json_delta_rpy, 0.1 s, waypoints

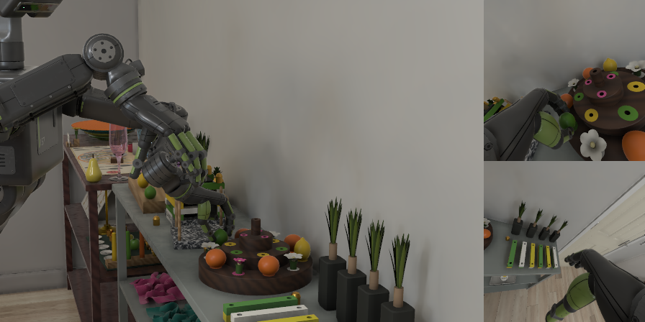R 432 -454 318, 0 0 -100, 98 -22 0, 96, tips 15 -12 123, 21 106 124, 4 106 125, -13 107 122, -28 104 102. L 496 0 76, 23 2 -97, -72 -66 -19, 27, tips 15 -27 124, 23 -68 124, 6 -69 124, -10 -43 56, -22 -41 51. Base. Camera 584 -1655 580, -2 98 -19, 100 2 1

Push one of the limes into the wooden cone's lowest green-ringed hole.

{"right": {"position": {"x": 0.5, "y": 0.2, "z": -0.1}, "rotation": {"roll": -0.2, "pitch": -0.2, "yaw": 0.3}}, "left": {"position": {"x": 0.3, "y": 0.8, "z": -11.2}, "rotation": {"roll": 0.3, "pitch": 0.2, "yaw": -0.1}, "grip": 0.13, "thumb": {"thumb_x": 3.1, "thumb_y": -32.0, "thumb_z": -13.0}, "index": {"index_x": -1.9, "index_y": 16.7, "index_z": -5.7}, "middle": {"middle_x": -0.1, "middle_y": 14.8, "middle_z": -5.8}, "ring": {"ring_x": -0.1, "ring_y": -0.3, "ring_z": -0.2}, "little": {"little_x": 0.7, "little_y": 0.8, "little_z": 0.8}}, "base": {"forward": 0.4, "left": -0.7, "turn_left": 0.0}}
